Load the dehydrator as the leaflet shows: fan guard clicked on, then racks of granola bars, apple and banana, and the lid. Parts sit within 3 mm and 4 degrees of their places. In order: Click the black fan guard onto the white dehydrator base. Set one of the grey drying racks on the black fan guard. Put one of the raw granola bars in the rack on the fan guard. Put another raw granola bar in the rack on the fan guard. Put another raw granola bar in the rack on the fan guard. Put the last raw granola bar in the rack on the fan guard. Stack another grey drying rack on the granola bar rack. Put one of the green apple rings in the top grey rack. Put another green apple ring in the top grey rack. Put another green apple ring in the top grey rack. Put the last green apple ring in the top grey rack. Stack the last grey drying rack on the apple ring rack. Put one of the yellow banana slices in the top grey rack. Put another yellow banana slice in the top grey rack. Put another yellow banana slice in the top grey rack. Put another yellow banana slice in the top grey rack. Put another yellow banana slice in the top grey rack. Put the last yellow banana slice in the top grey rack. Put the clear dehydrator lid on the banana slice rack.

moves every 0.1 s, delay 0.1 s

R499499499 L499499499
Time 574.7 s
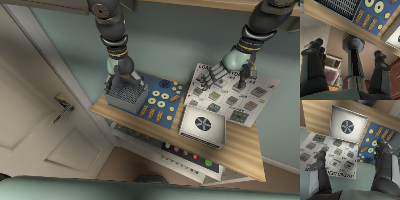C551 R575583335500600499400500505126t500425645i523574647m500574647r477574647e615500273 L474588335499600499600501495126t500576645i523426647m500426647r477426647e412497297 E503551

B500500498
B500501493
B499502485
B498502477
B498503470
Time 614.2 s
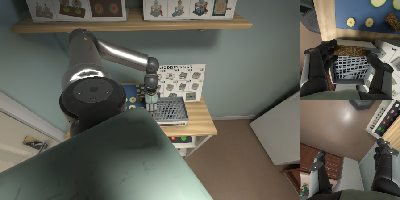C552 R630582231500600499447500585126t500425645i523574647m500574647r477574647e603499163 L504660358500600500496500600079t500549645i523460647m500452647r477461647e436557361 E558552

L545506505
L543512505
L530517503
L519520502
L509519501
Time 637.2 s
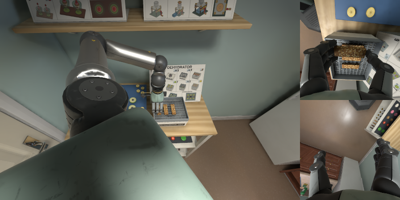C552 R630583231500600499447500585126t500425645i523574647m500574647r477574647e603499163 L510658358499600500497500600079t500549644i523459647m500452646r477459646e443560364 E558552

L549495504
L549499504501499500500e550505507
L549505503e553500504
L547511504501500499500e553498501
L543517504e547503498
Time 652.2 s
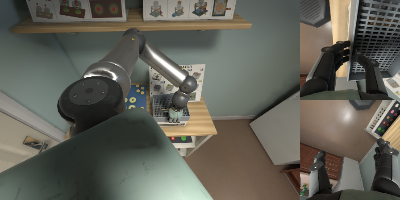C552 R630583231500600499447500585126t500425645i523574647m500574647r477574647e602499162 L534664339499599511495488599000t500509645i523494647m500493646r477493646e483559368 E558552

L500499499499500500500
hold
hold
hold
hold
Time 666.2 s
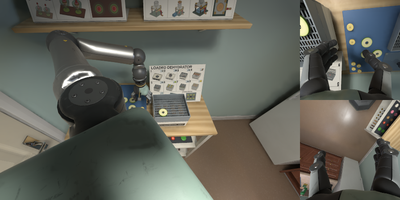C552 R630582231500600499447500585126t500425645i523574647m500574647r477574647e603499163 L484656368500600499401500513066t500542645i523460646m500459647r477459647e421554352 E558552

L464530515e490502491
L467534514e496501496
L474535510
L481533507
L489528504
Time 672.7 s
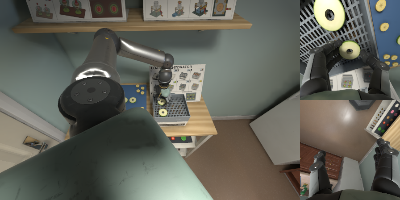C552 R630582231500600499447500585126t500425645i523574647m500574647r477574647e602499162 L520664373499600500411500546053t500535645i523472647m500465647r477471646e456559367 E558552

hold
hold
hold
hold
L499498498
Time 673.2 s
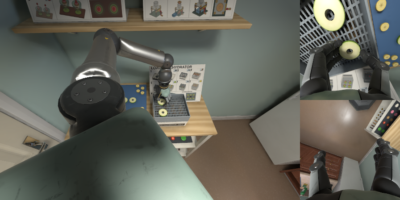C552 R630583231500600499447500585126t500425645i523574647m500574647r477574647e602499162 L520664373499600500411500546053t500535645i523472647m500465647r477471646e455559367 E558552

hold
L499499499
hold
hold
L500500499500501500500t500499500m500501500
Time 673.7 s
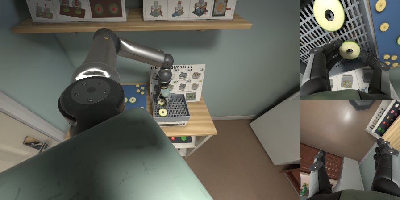C552 R630583231500600499447500585126t500425645i523574647m500574647r477574647e602499162 L520664373499600500411500546053t500535645i523472647m500465647r477471646e455559367 E558552

L500501499t500499500m500501500
L500501499t500501500i500499500m500499500r500499500
L500500499501500500500m500499500
Lt500502500i500498500m500498500r500498500
Lt500502500i500498500m500498500r500498500
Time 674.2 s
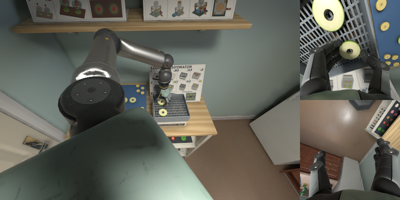C552 R630583231500600499447500585126t500425645i523574647m500574647r477574647e602499162 L520665373499600500412499547055t500536645i523472647m500464647r477470646e456559367 E558552

Lt500505500i500494500m500493500r500494500
Lt500505500i500488500m500491500r500492500
Lt500503500i500486500m500491500r500493500
Li500488500m500493500
Li500492500
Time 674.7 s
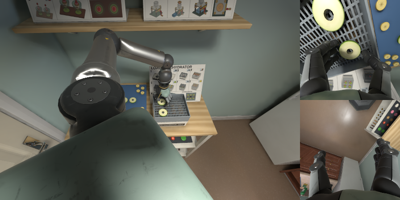C552 R630583231500600499447500585126t500425645i523574647m500574647r477574647e602499162 L520665373500600500412499547067t500541645i523460646m500456647r477462646e456559367 E558552

L499497499m500498500
L499486499
L497473499500501500500t500502500i500501500m500502500r500498501
L485465498500505500500i500503500m500503500
L471464498500509500500i500504500m500504500r500498500
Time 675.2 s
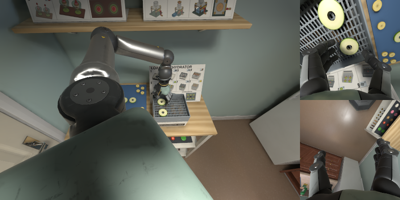C552 R630583231500600499447500585126t500425645i523574647m500574647r477574647e602499162 L519657373500600500412500548069t500541645i523455646m500454647r477460647e453557367 E558552

L460477499500513500500m500504500
L454492500500516500500
L453503503500518501500
L454510506500518501500
L455515508500518501500
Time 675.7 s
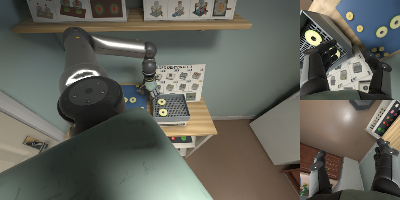C552 R630582231500600499447500585126t500425645i523574647m500574647r477574647e603499163 L496650374500600500429500571066t500542645i523459647m500458647r477459646e432554359 E558552

L455517510500518500500e473501481
L456519511500518500500e477502482
L456521513500518500500
L457523516500518500500
L458525518500518500500
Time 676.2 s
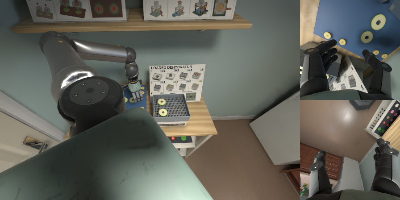C552 R630582231500600499447500585126t500425645i523574647m500574647r477574647e603499163 L472662381500600499458501591066t500542645i523459647m500459647r477459646e418554349 E558552

L460526519501518500500
L461527521501517500500
L466526520501515500500
L470525518501514500500
L477522514501510500500
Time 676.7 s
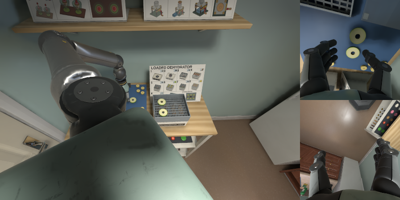C552 R630582231500600499447500585126t500425645i523574647m500574647r477574647e603499163 L451677392500600499488501599066t500542645i523459647m500459647r477459646e417553349 E558552

L485517509501505500500
L493509504501502500500
L498501500500501500500
hold
hold
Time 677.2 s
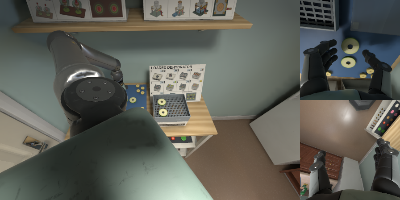C552 R630582231500600499447500585126t500425645i523574647m500574647r477574647e603499162 L445683396500600499496501600066t500542645i523459647m500459647r477459646e421555352 E558552

hold
hold
L500500499
L501500499
hold
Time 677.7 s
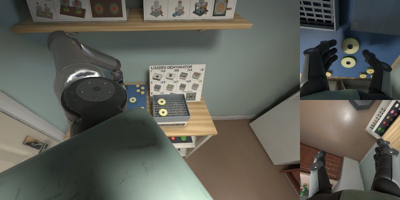C552 R630582231500600499447500585126t500425645i523574647m500574647r477574647e603499162 L446684396500600499496501600066t500542645i523459647m500459647r477459646e422555352 E558552

hold
hold
L499508499
L499517499500499500500
L500516499
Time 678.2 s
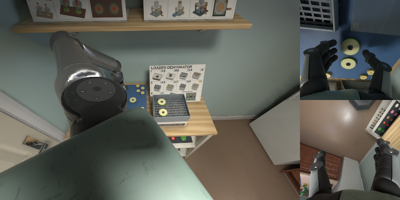C552 R630582231500600499447500585126t500425645i523574647m500574647r477574647e603499163 L446686396500600499496501600066t500542645i523459647m500459647r477459646e423556353 E558552

L500511499500500500500t500498500i500502500m500502500r500502500
L500505498t500495500i500505500m500505500r500505500
L499501498i500505500m500505500
Lt500495500i500505500m500505500r500505500
L499500499500500500500t500495500i500505500m500505500r500505500
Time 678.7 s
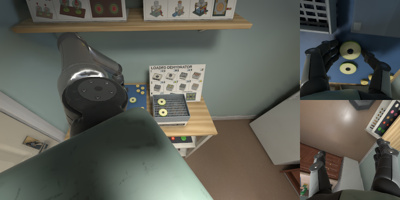C552 R630582231500600499447500585126t500425645i523574647m500574647r477574647e603499163 L446691396500600499495501600060t500539645i523463647m500461647r477463647e427557356 E558552

Lt500495500i500505500m500505500r500505500
L500500499t500495500i500505500m500505500r500505500
Lt500494500m500505500
Lm500505500
Lm500505500
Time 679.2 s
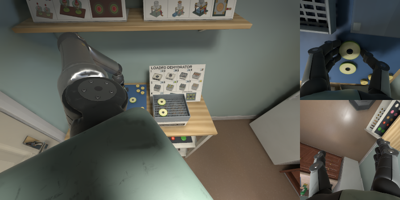C552 R630582231500600499447500585126t500425645i523574647m500574647r477574647e603499163 L445691396500600499495501600054t500536646i523469647m500464647r477469647e427558356 E558552

Lt500498499m500501500
Lt500495499i500502500m500502500r500502500
hold
Lm500503500
hold
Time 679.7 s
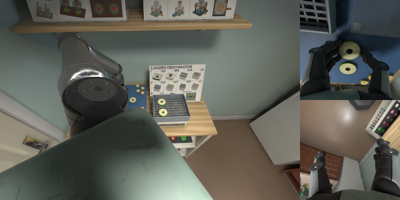C552 R630582231500600499447500585126t500425645i523574647m500574647r477574647e603499163 L445691396500600499495501600052t500535645i523471647m500465647r477471647e427558356 E558552

hold
L500498498i500501500r500501500
L500495498
L502484498t500498500
L506473495500501500500
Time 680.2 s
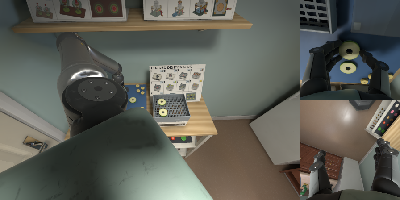C552 R630582231500600499447500585126t500425645i523574647m500574647r477574647e603499162 L446689396500600499495501600052t500534645i523472647m500464647r477471647e426557355 E558552

L517467489500505500500
L529465484500509500500
L536467482500511500500
L540469481500512500500
L541471482500513500500
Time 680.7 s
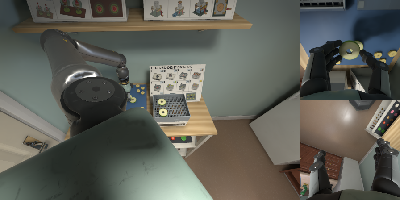C552 R630582231500600499447500585126t500425645i523574647m500574647r477574647e603499163 L460672389500600499509501600052t500534645i523472647m500464647r477472647e419553350 E558552

L542473482500514500500
L543474483500514500500
L544474484499513500500
L546477485499514500500
L548480486500514500500
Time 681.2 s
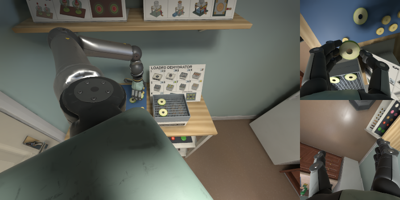C552 R630582231500600499447500585126t500425645i523574647m500574647r477574647e603499163 L483657381499600499535501594052t500534645i523472647m500464647r477472647e423553353 E558552

L549485487500514500500
L550490488500515500500
L552495490500516500500
L552500491500516500500e549505518
L552504492500516500500
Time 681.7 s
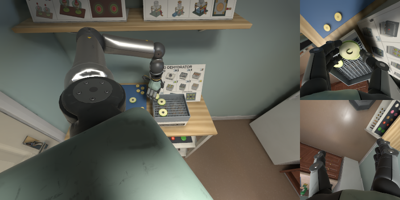C552 R630582231500600499447500585126t500425645i523574647m500574647r477574647e602499163 L508652376499600500558501581052t500534645i523472647m500464647r477472647e441556363 E558552

L551505495501515500500
L550508496500514500500
L549511498500514499500
L540514499501512499500
L532516499501509500500
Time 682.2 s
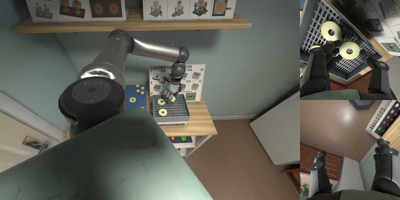C552 R630583231500600499447500585126t500425645i523574647m500574647r477574647e602499162 L539657374499600500580501559052t500534645i523472647m500464647r477472647e469560369 E558552

L519515499500505500500
L509513499
L503508500501501499500
hold
hold
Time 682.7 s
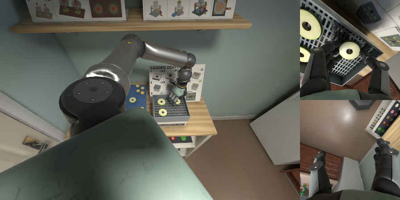C552 R630582231500600499447500585126t500425645i523574647m500574647r477574647e602499162 L547664374499600500585501553052t500534645i523472647m500464647r477472647e480564368 E558552

hold
hold
hold
L499499499
hold
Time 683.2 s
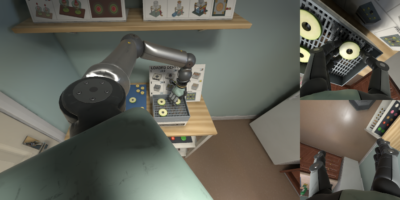C552 R630582231500600499447500585126t500425645i523574647m500574647r477574647e602499162 L547664375499600500585500553052t500534645i523472647m500464647r477472647e480564368 E558552

L498498499
hold
hold
hold
L500501498t500499500m500502500
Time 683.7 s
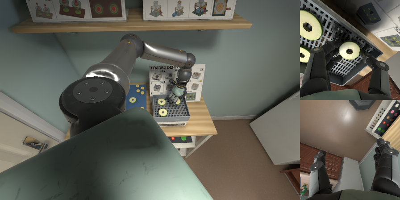C552 R630582231500600499447500585126t500425645i523574647m500574647r477574647e602499162 L546664375499600500585500553052t500534645i523472647m500464647r477472647e480564368 E558552

L499502498t500501500m500501500
L499501498500499500500i500499500m500499500r500499500
Lt500501500
Lt500501500i500498500m500498500r500498500
Lt500502500i500498500m500498500r500498500
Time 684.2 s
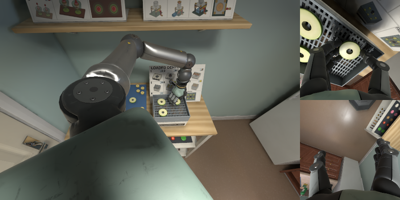C552 R630582231500600499447500585126t500425645i523574647m500574647r477574647e602499162 L546664374499600500584500554054t500536645i523471647m500464647r477471647e480564368 E558552

Lt500505500i500494500m500493500r500494500
Lt500506500i500490500m500491500r500490500
Lt500504500m500490500
hold
Lm500495499r500498500
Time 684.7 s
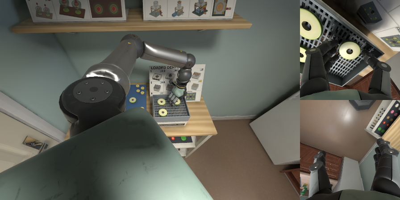C552 R630582231500600499447500585126t500425645i523574647m500574647r477574647e602499162 L546665374499600500584500554067t500541645i523462647m500455647r477462647e480564368 E558552

L498497499m500498499
L494487498500501500500m500501500
L488476496t500502499i500498500m500503500r500498500
L475472491500502500500m500504500e474486502
L461474488500504500500m500504500e462486501
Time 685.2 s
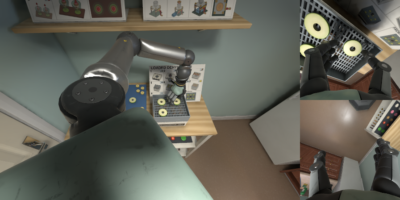C552 R630583231499600499447500585126t500425645i523574647m500574647r477574647e602499162 L542658373499600500585500553069t500542645i523460647m500455646r477460647e476562368 E558552

L453479489500505500500t500501500m500504500e455490498
L449486492499505500500e453493495
L447492496499506500500
L447496499500506501500
L449499504500506501500
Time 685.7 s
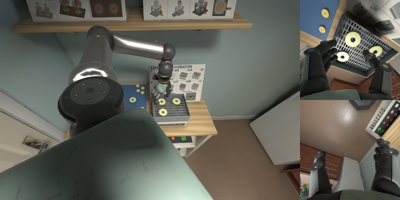C552 R630582231500600499447500585126t500425645i523574647m500574647r477574647e602499162 L516650369500600500590500544067t500543645i523459647m500459646r477459647e450556366 E558552

L449503508499506500500
L450506512499506500500
L450509516500506500500
L453512521501506500500
L455516524501506501500
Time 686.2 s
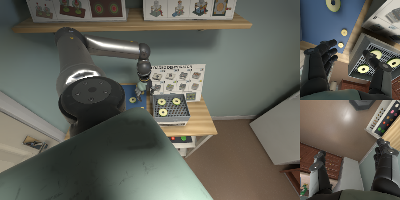C552 R630582231500600499447500585126t500425645i523574647m500574647r477574647e603499163 L489653376500600500594500534067t500543645i523459647m500459646r477459647e427554356 E558552

L460519526500505500500
L464522527500505500500
L467527527501505500500
L472531525501504500500
L478534521501503500500
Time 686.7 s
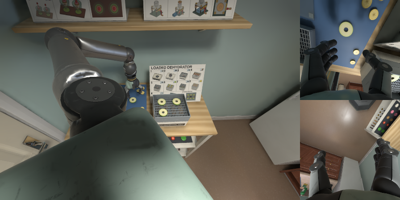C552 R630582231500600499447500585126t500425645i523574647m500574647r477574647e603499163 L469666391500600499597501524067t500543645i523459647m500459646r477459647e421552352 E558552

L485535515501502500500
L493530507
L497524502
L499512499
L500502498
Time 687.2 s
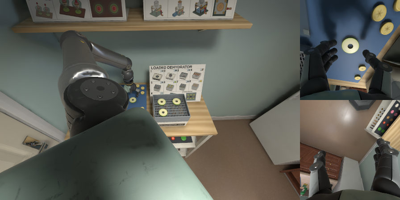C552 R630582231500600499447500585126t500425645i523574647m500574647r477574647e603499162 L463683397499600499598501522067t500543645i523459647m500459646r477459647e429557357 E558552

hold
hold
L500509499500500501500
L500518499
L500516499
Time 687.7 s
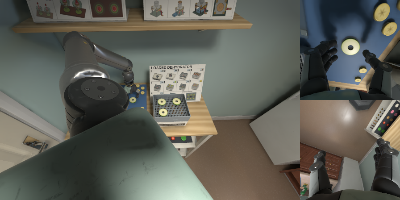C552 R630582231500600499447500585126t500425645i523574647m500574647r477574647e603499163 L463686397499600499598501522067t500543645i523459647m500459646r477459647e431558358 E558552

L500510499t500498500i500502500m500502500r500502500
L500505498t500495500i500505500m500505500r500505500
hold
L499499498t500495500i500505500m500505500r500505500
Lt500495500i500505500m500505500r500505500
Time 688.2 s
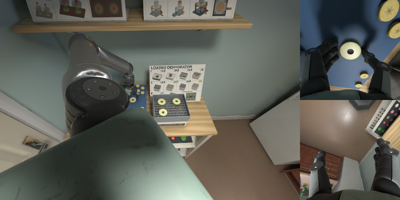C552 R630582231500600499447500585126t500425645i523574647m500574647r477574647e603499162 L463691397499600499598501522059t500539645i523463647m500463646r477463647e434560359 E558552

Lt500495500i500505500m500505500r500505500
Lt500495500i500505500m500505500r500505500
Lt500498500i500501500m500501500r500501500
L500499499t500497500m500502500
hold
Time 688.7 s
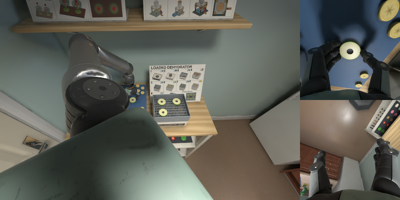C552 R630582231500600499447500585126t500425645i523574647m500574647r477574647e603499162 L463691396499600499598501522053t500536645i523468647m500466647r477468647e434560359 E558552

Lt500496500i500502500m500504500r500502500
hold
Lt500496499
hold
L499498499
